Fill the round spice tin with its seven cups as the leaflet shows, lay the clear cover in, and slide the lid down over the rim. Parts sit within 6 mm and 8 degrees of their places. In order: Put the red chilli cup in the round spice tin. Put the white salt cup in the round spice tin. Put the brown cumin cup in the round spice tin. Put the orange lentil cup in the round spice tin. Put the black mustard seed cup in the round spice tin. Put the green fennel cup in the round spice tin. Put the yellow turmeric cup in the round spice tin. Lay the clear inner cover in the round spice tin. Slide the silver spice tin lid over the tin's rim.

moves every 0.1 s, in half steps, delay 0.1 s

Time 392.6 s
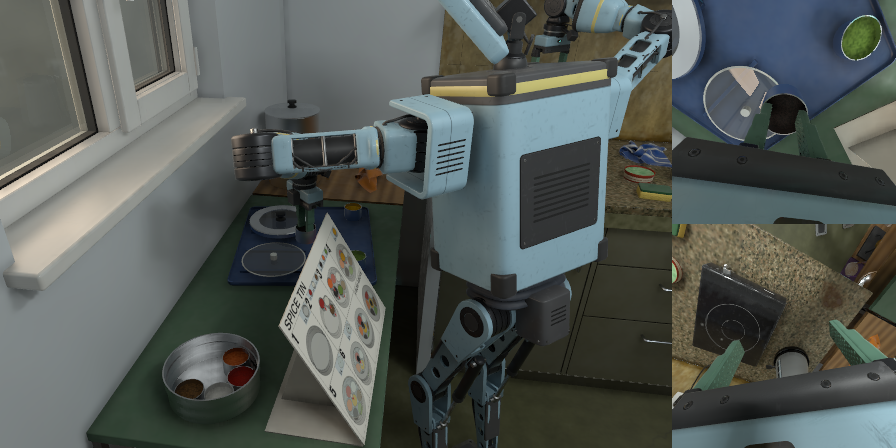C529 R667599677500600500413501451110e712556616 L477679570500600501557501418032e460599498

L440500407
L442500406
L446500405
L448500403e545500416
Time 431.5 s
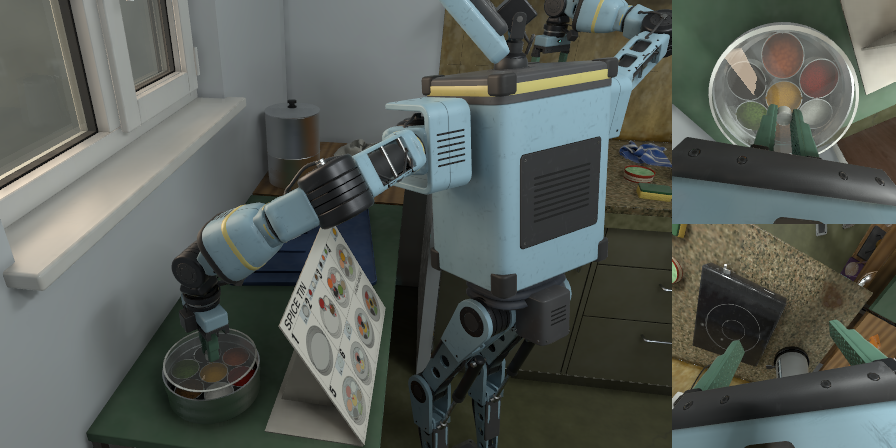C529 R667599677501600500413501451110e712556616 L435688454500600499559500419018e498590440

L500526500
L500522500
L500518500
L500514500
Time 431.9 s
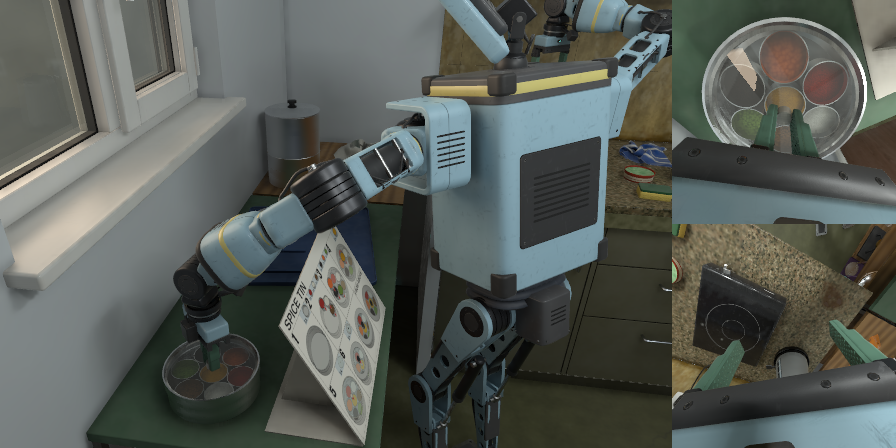C529 R667599677501600500413501451110e712556616 L435694455500600499559500419018e496592442

L500508500
hold
hold
L500500500502500500540
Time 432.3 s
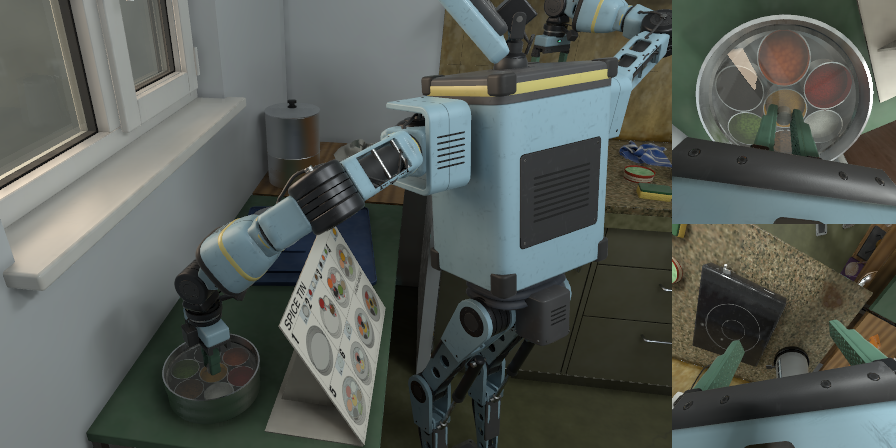C529 R667599677501600500413501451110e712556616 L435696454500600499559500419018e495593442

L500500500502500500540
L500500500500500500536
hold
hold
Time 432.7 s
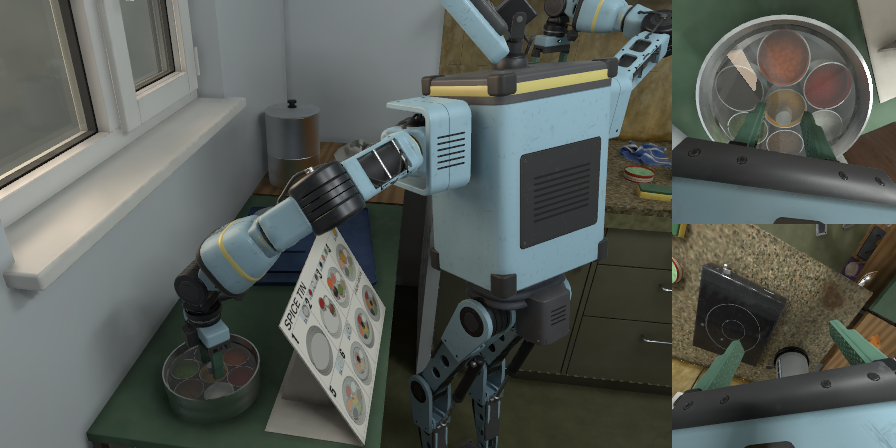C529 R667599677501600500413501451110e712556616 L435696454500600500559500419052e495593442

hold
L500496500
L500474502
L502454508
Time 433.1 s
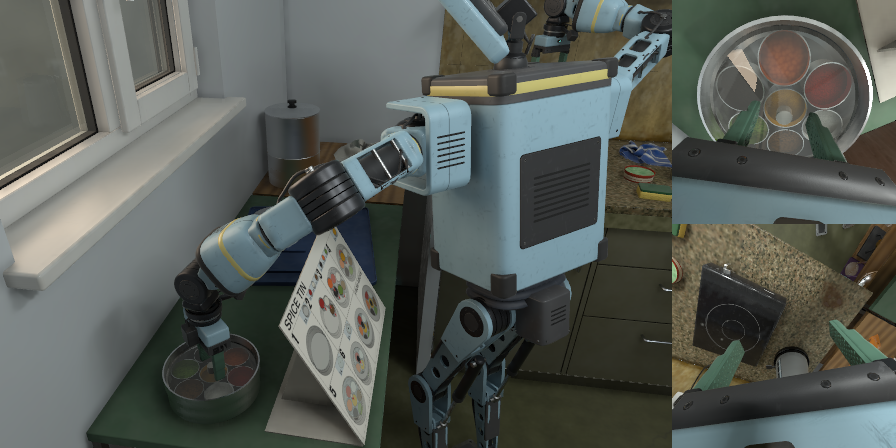C529 R667599677501600500413501451110e712556616 L435695455500600500559500419059e495593442

L505452540e513480493
L508464574
L509480596
L511494604
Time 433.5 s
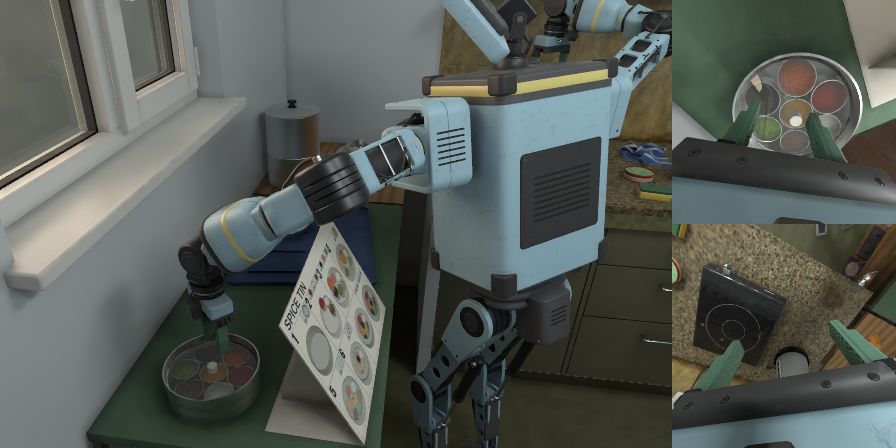C529 R667599677501600501413501451110e712556616 L437686466500600500559500419059e497589441

L512500608e466504524
L512502608e465510526
L512500608e460512531
L514500608e457514536
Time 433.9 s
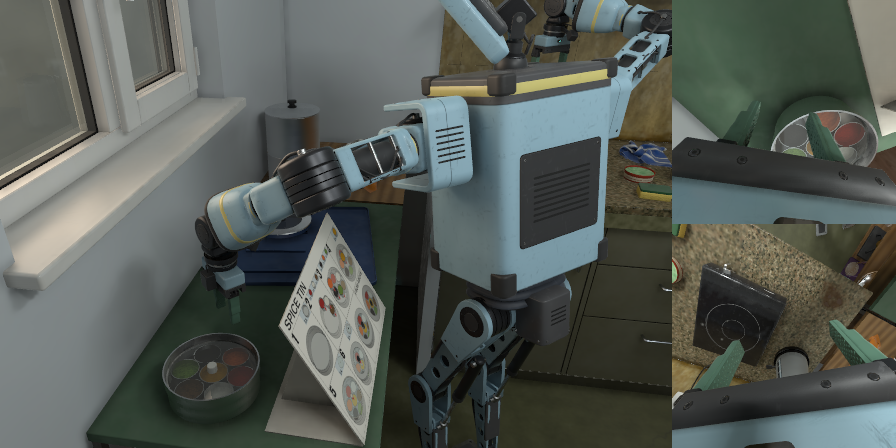C529 R667599677501600500413501451110e712556616 L439686489500600500559500419059e490588446

L512500608e456516541
L512502608e453520547
L512500608
L512498608
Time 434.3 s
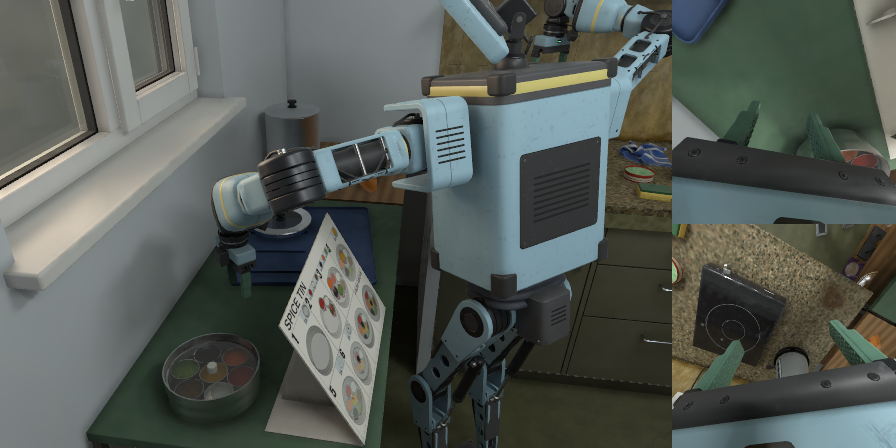C529 R667599677501600500413501451110e712556616 L442686513500600500559500419059e480592455

L514500608
L512500608
L512500608
L512500608
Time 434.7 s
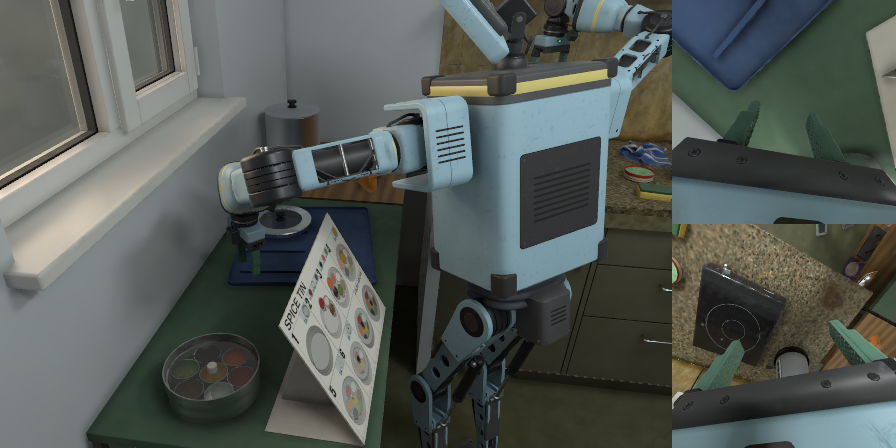C529 R667599677501600500413501451110e712556616 L444686536500600500559500419059e470596469

L512500608
L512500608
L512500608
L512500608e479514599
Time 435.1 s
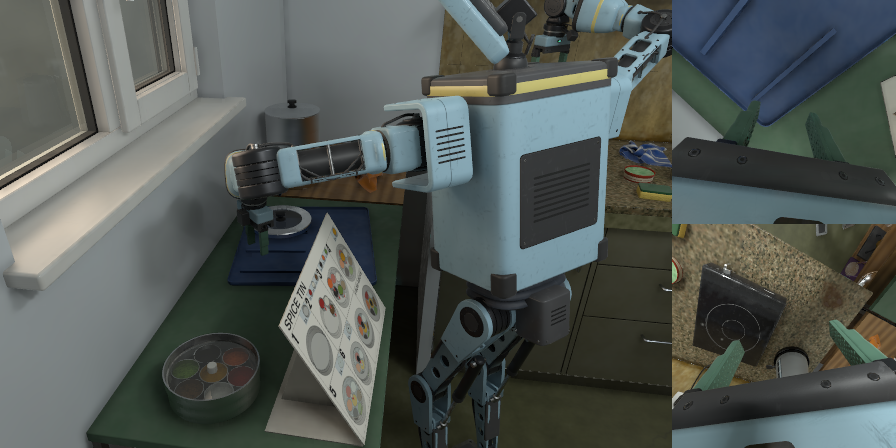C529 R667599677501600500413501451110e712556616 L447686560500600500559500419059e462601487

L512500608
L512500608
L513502606
L514500608
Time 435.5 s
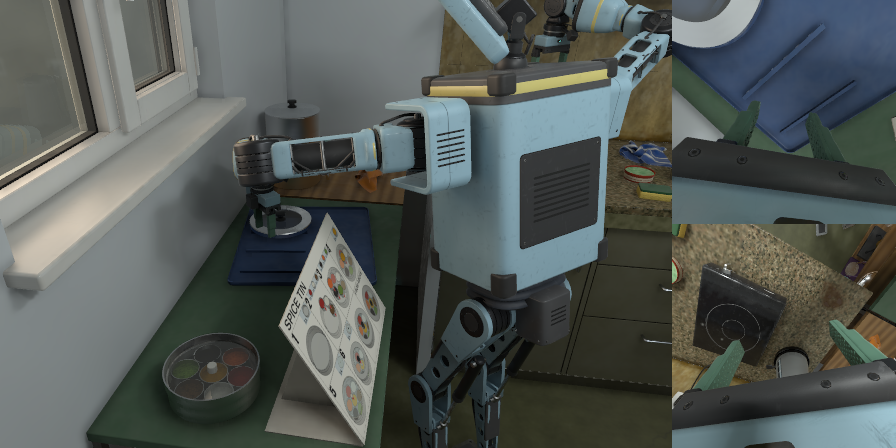C529 R667599677501600500413501451110e712556616 L450686583500600500559500419059e459605508

L512498608
L512500608
L512500608
L513500606
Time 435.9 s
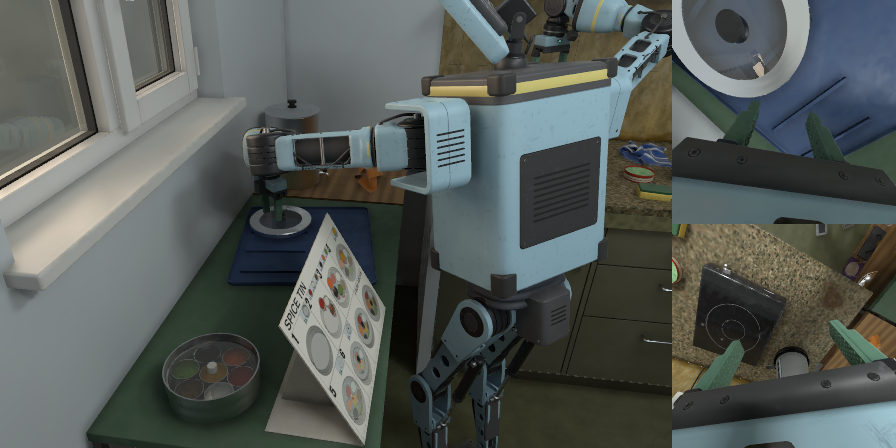C529 R667599677501600501413501451110e712556616 L452686607500600500559500419059e461608530

L511500598
L509500588
L507500570
L505500552
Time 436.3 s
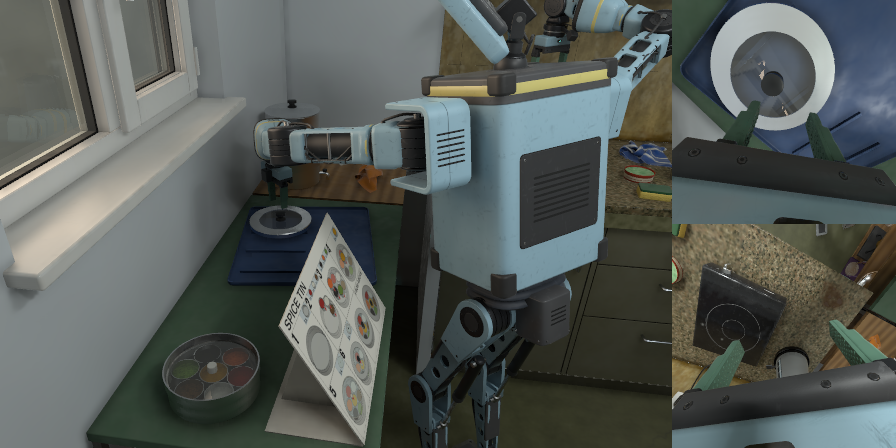C529 R667599677501600500413501451110e712556616 L455686627500600500559500419059e471611552

L500500529
L500500510
hold
hold
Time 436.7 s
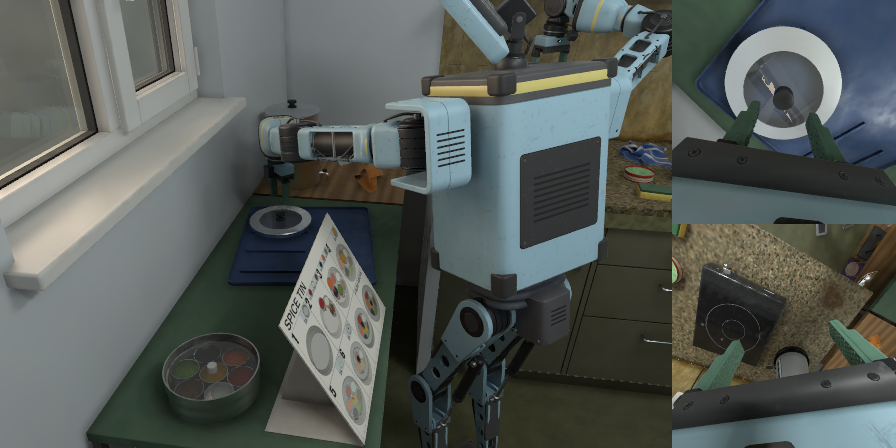C529 R667599677501600500413501451110e712556616 L455686633500600500559500419059e476612560

hold
hold
L498520500
L498540498
L500548498
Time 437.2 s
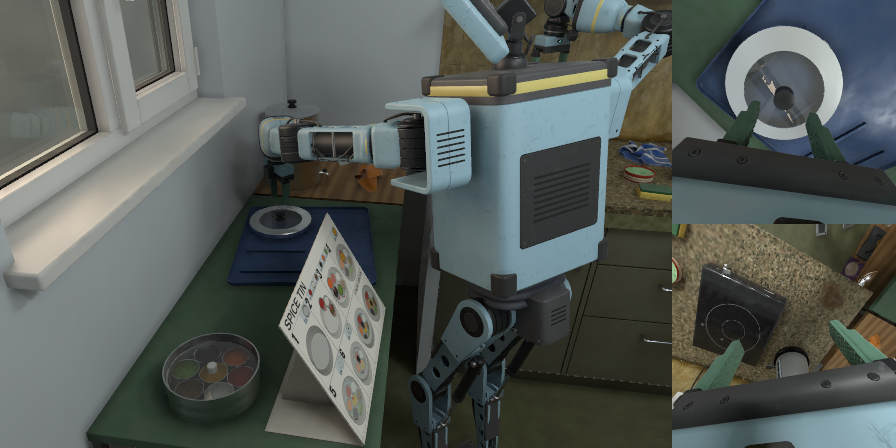C529 R667599677500600501413501451110e712556616 L455687633500600501559501419059e477613561

L498544500
L500540500
L500534500
L500528502
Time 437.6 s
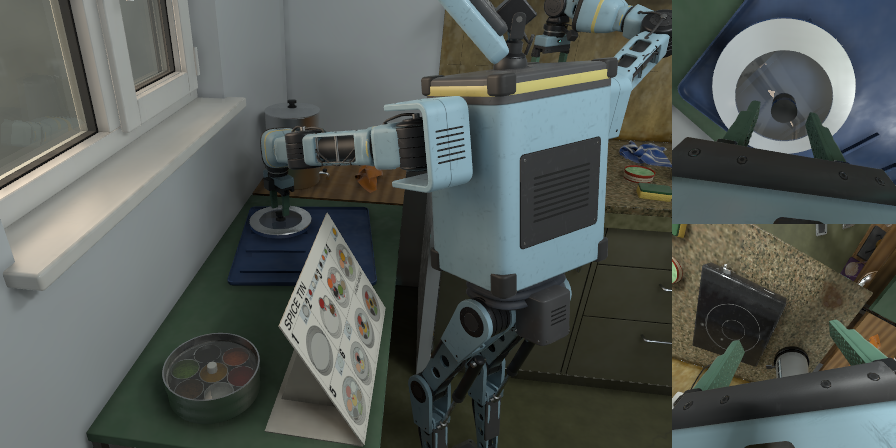C529 R667599677501600500413501451110e712556616 L455697632500600500559500419059e480618563

L498522500
L500512500
hold
hold
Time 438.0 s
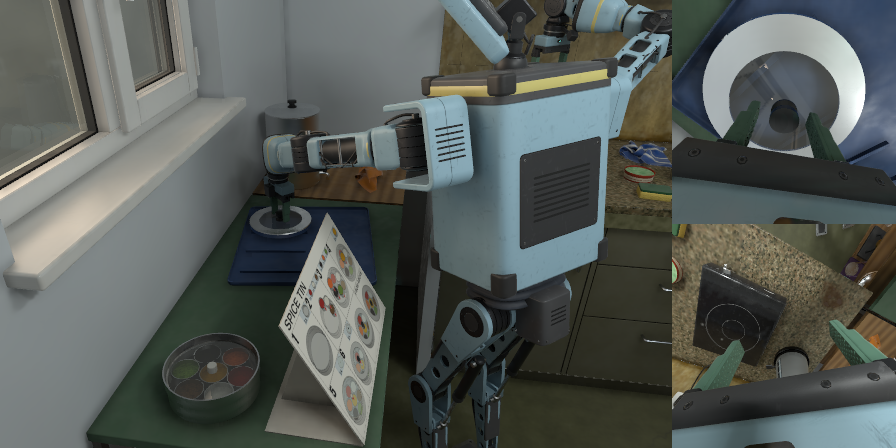C529 R667599677501600500413501451110e712556616 L455702633500600500559500419059e483621565

hold
L500500500498502500460
L500500500498504500460
L500500500500504500460
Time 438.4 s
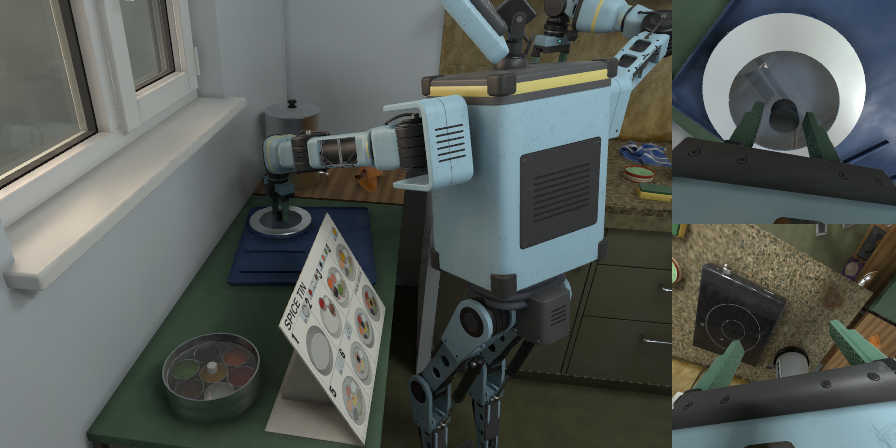C529 R667599677501600500413501451110e712556616 L455702633500600500558500419044e483621565

L500500500500502500463
hold
L500496500
L500474500
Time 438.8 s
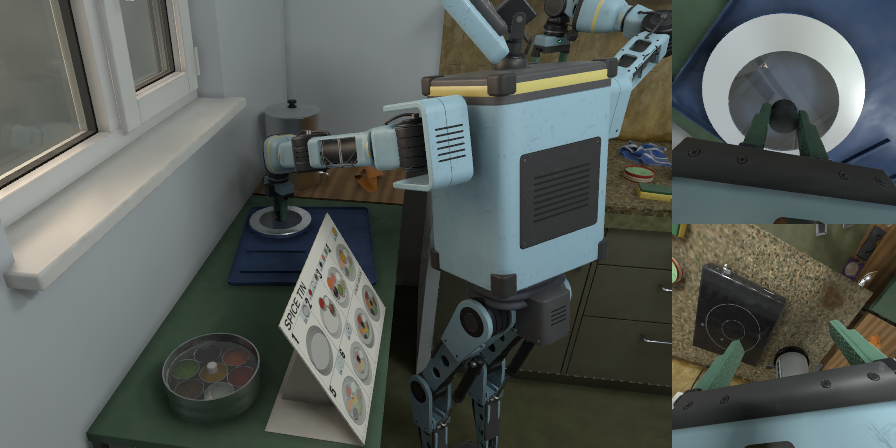C529 R667599677501600500413501451110e712556616 L455702632500600500557500418032e484621566

L500448498
L497424486
L497414470
L494422444e436446422
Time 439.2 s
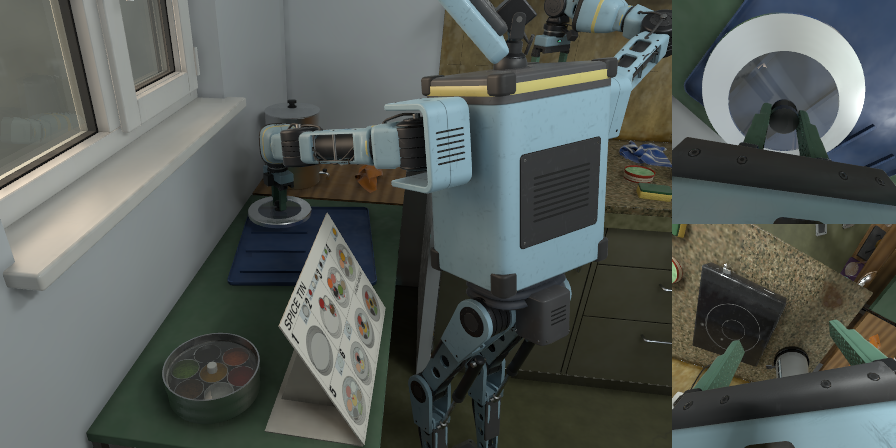C529 R667599677500600500413501451110e712556616 L455690631499600500557500418032e477615561

L492444418e438456405
L490470400e446472395
L489486394
L488500392
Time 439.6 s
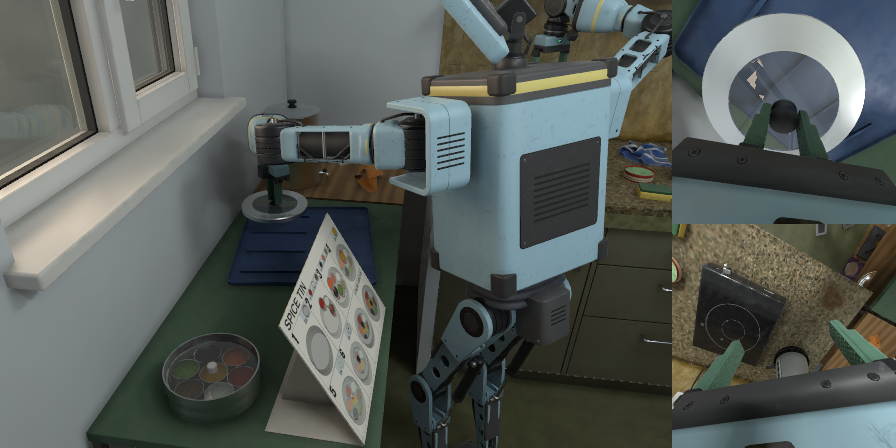C529 R667599677500600500413501451110e712556616 L453679613499600500557501418032e464606541

L488500392
L488500392
L488500392
L488500392
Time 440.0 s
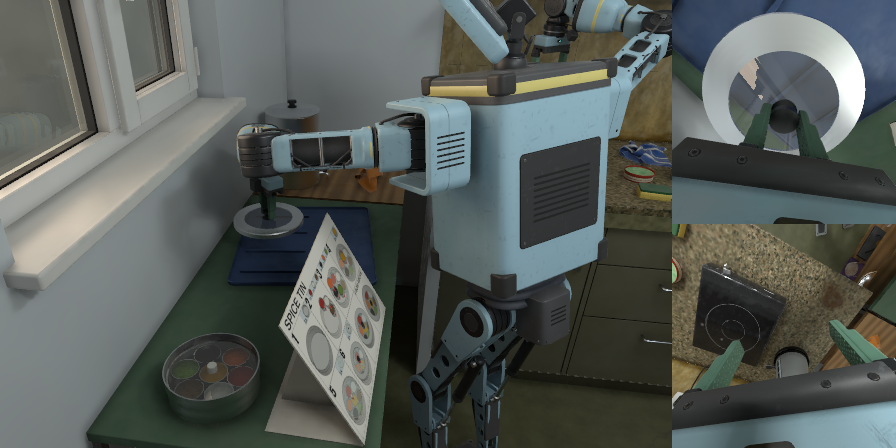C529 R667599677500600500413501451110e712556616 L450679590499600500557500418032e459604518

L489500394
L487498394
L487498394
L489498394500498500500
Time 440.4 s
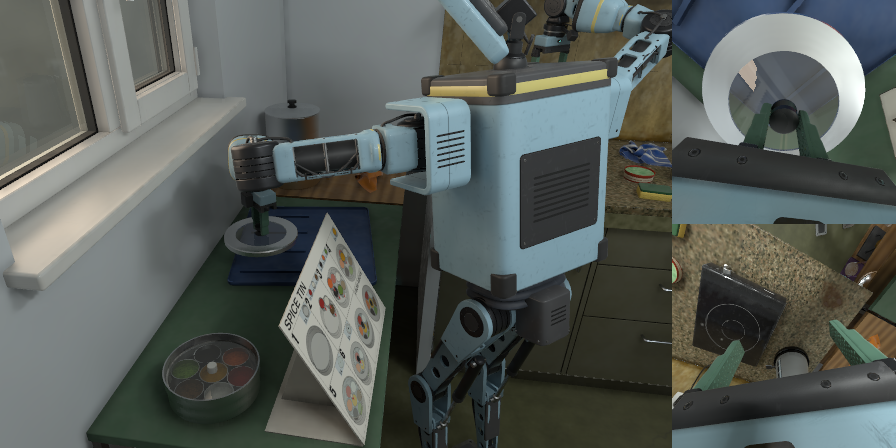C529 R667599677500600500413501451110e712556616 L447679566500600500557500418032e460601496

L489500394
L489500394
L489498394
L487498394
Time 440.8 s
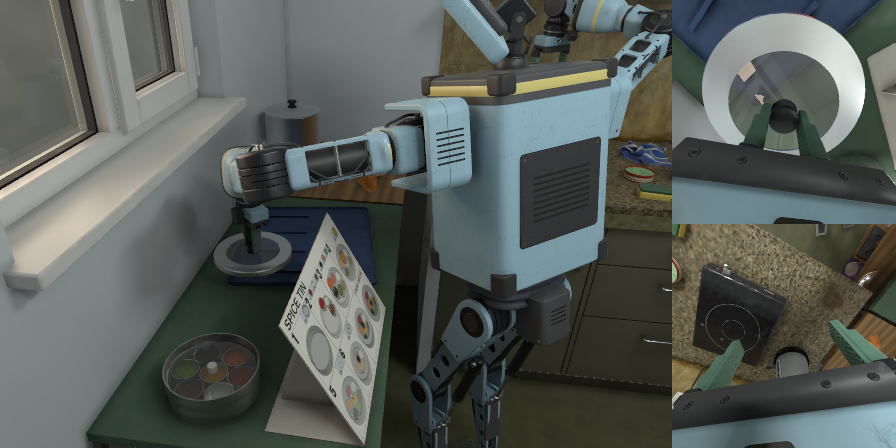C529 R667599677500600500413501451110e712556616 L445679543499600500558501418032e466598476

L487498394e547486424
L489498394
L489500396
L489500394498498498500
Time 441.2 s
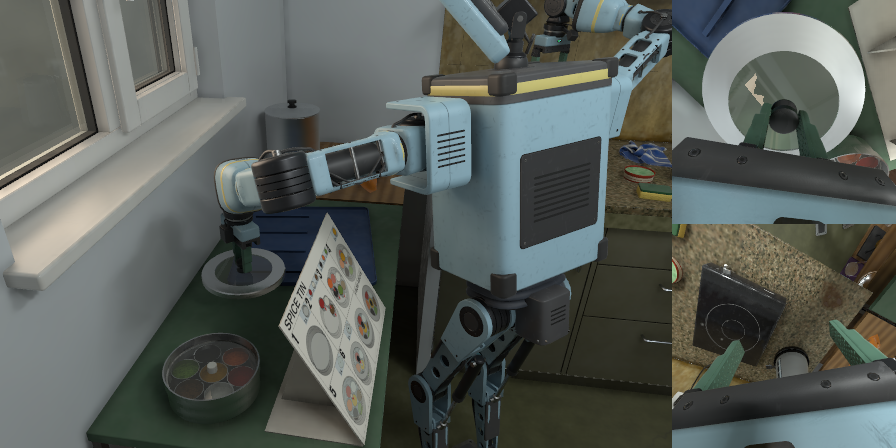C529 R667599677500600500413501451110e712556615 L442679520500600500558500418032e477594459

L489498394
L487498394e553488451
L487500394e552492456
L489498394e547492463
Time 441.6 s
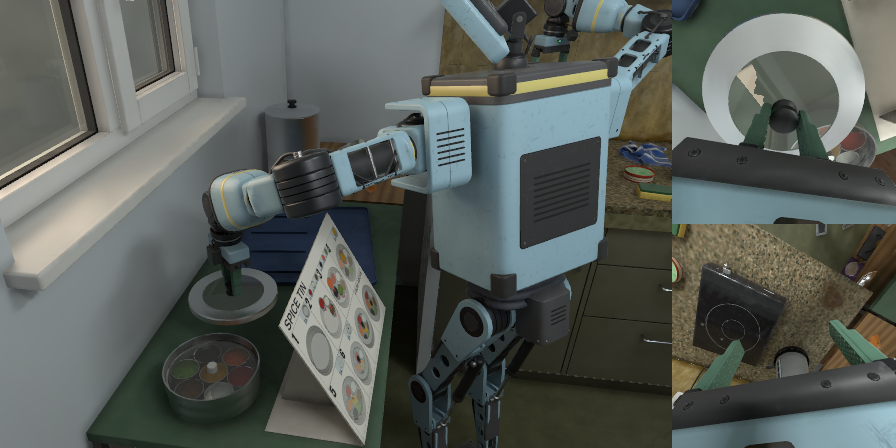C529 R667599677501600500413501451110e712556616 L440679497500600499558499419032e487590448

L489498394e544490468
L487500394e539494473
L488498398e536498478
L489498406500498500500
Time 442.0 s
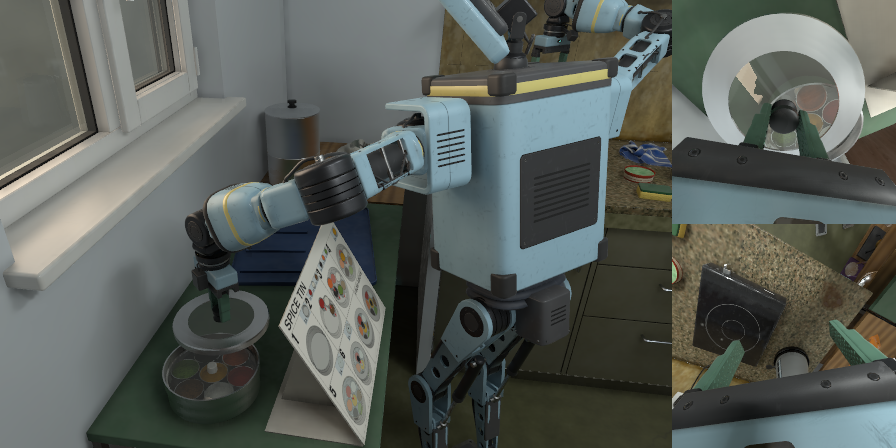C529 R667599677500600500413501451110e712556616 L437679474500600500558500419032e497589441

L492500416
L491498432
L495498448
L496498472
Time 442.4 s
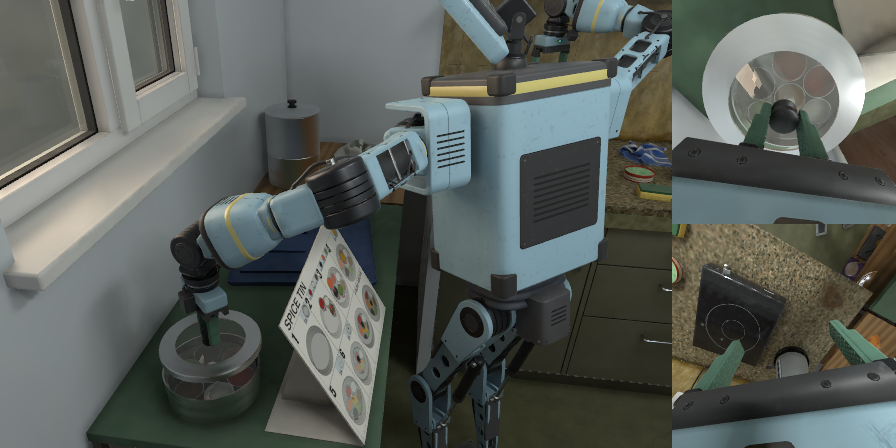C529 R667599677500600501413501451110e712556616 L435679457500600500559500419032e502589438

hold
L500500500
hold
hold
L502514500
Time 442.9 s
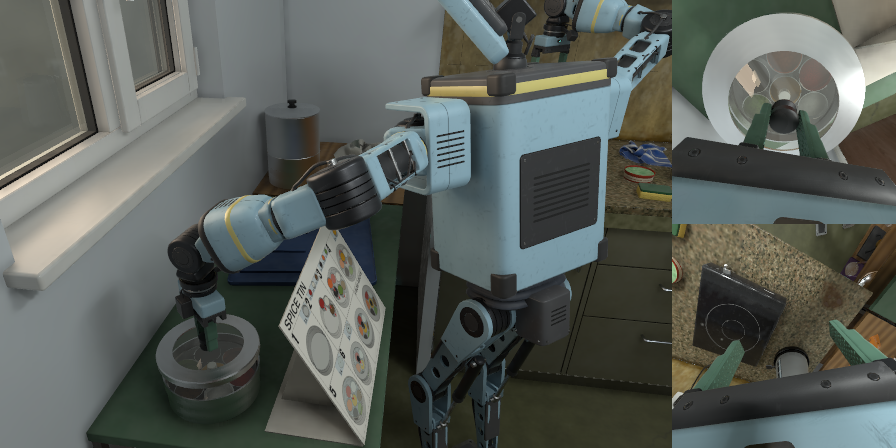C529 R667599677501600500413501451110e712556616 L435679455500600499559499419032e502589438

L502528500502500500500
L500534500e494520501
L500534500
L500530500
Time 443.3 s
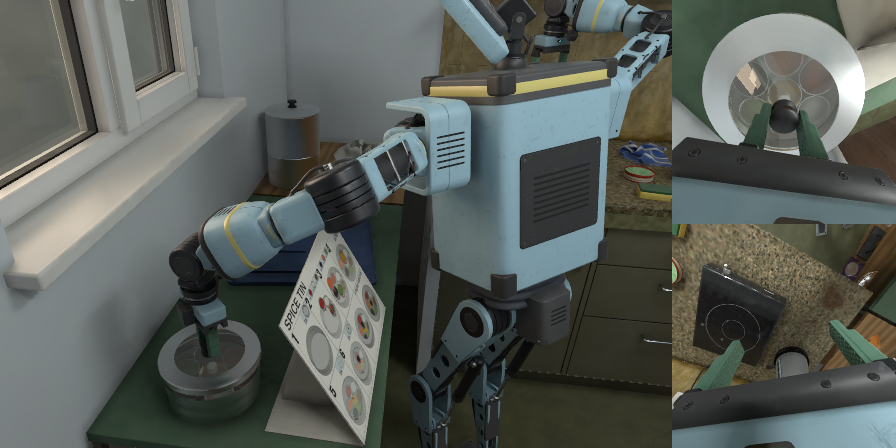C529 R667599677501600500413501451110e712556616 L435684454500600500559500419032e501592439

L500526500
L500520500
L500516502
hold
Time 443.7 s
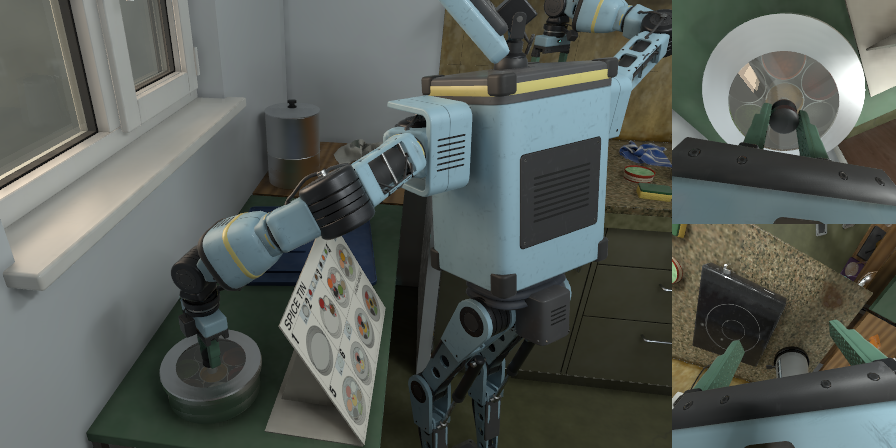C529 R667599677501600500413501451110e712556616 L435690454500600500559500419032e499594440

hold
hold
L500506500500500500537
hold
hold
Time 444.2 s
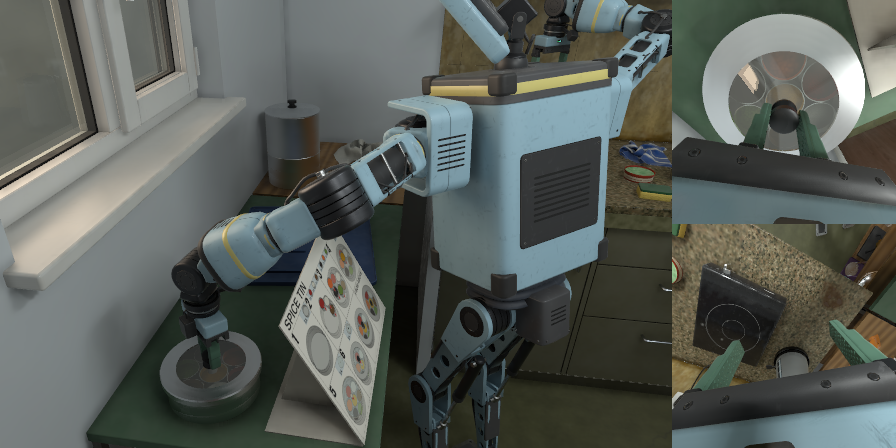C529 R667599677500600500413501451110e712556616 L435691454500600500559500419038e499594440

hold
hold
hold
L500486500
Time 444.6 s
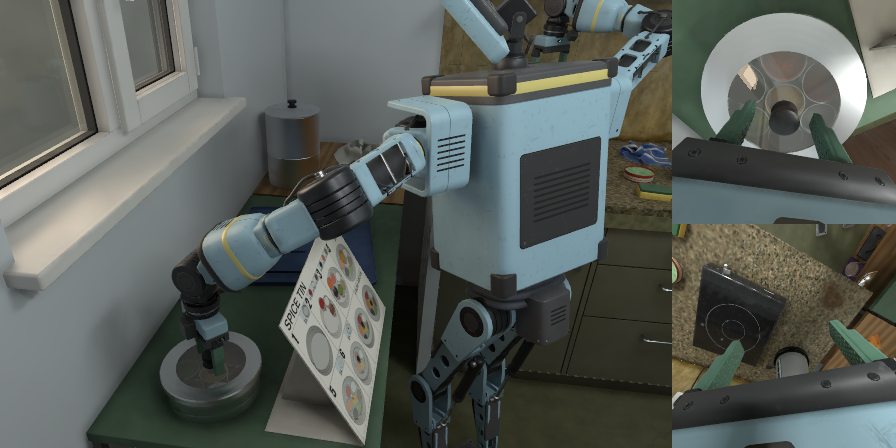C529 R667599677501600500413501451110e712556616 L435692454500600500559500419069e499594440

L500462500
L503436503e522476489
L505416511e530470485
L510410528e526466488
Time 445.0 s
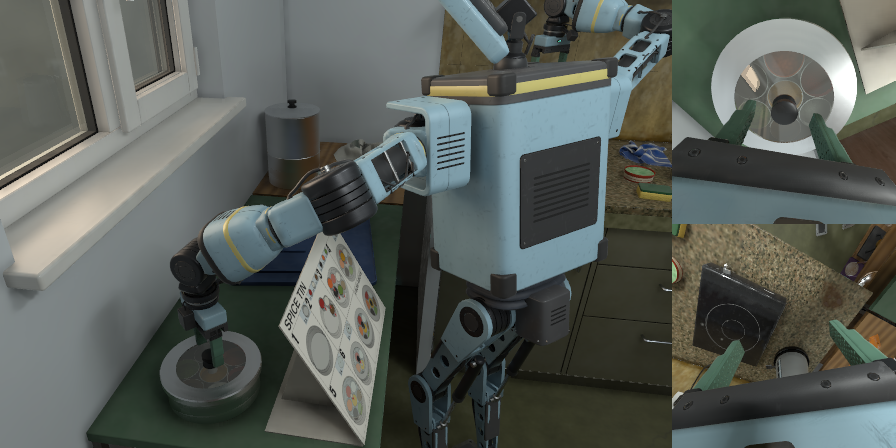C529 R667599677501600501413501451110e712556616 L435684455500600500559500419069e501591438

L516420552e521466493
L522446573500502500500
L527474592
L530492600
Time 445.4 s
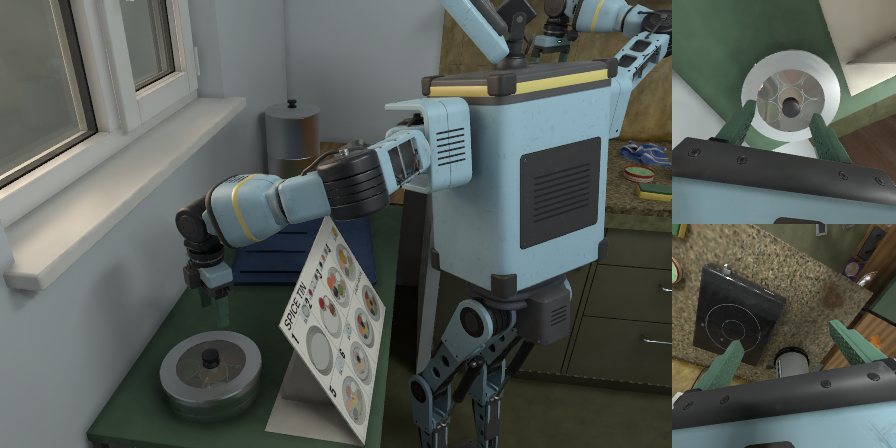C529 R667599677501600500413501451110e712556616 L438667465500600500559500419069e506584437

L531500602e474500514
L530502600e470506515
L530500598e465508520
L527500586e465506520
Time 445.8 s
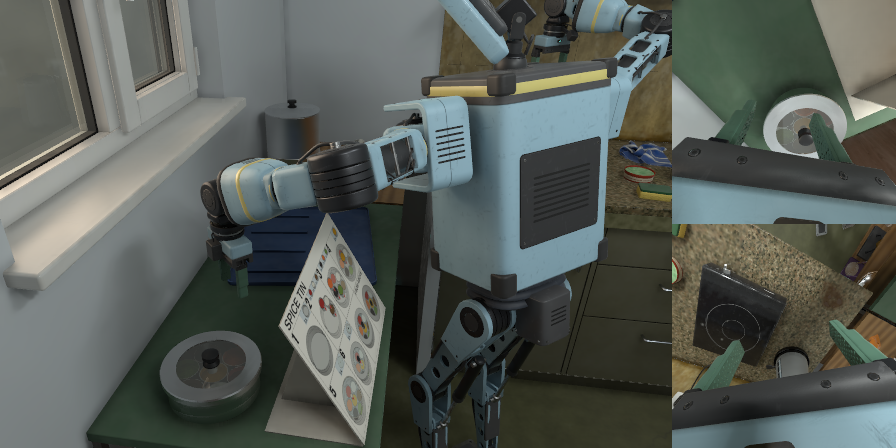C529 R667599677501600500413501451110e712556616 L445667487499600500558500419069e501583440

L522500571e467508519
L514500546
L506502519
hold
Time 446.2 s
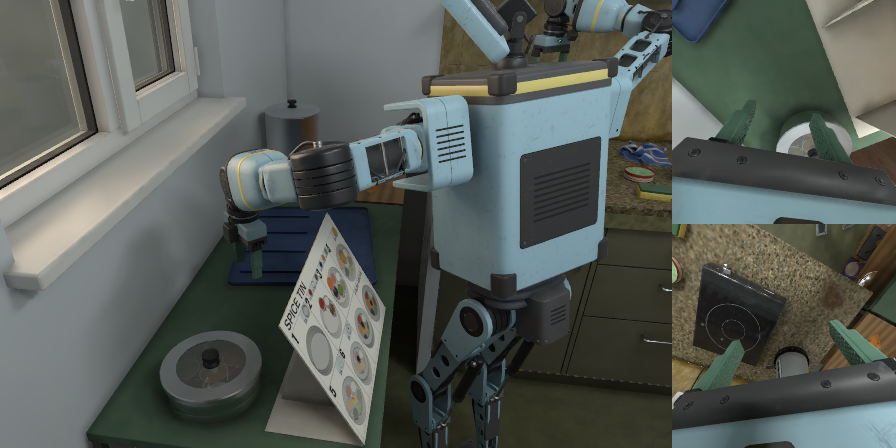C529 R667599677501600500413501451110e712556616 L450666502500600500558500419069e494585444

hold
hold
L500500500
hold
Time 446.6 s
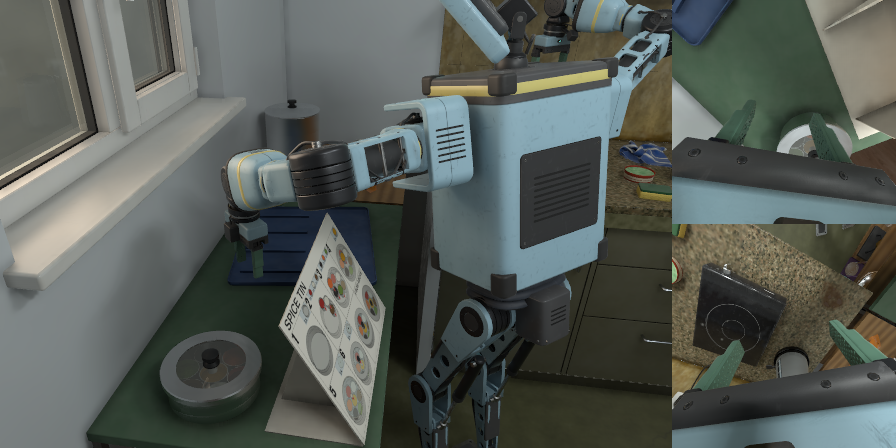C529 R667599677501600500413501451110e712556616 L450666503500600500558500419069e494585444

hold
hold
hold
hold
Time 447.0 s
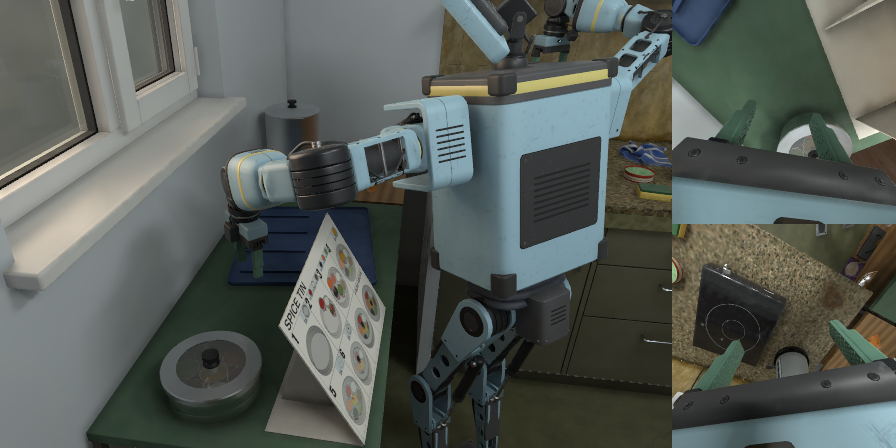C529 R667599677501600500413501451110e712556616 L450666503500600500558500419069e494585444

done
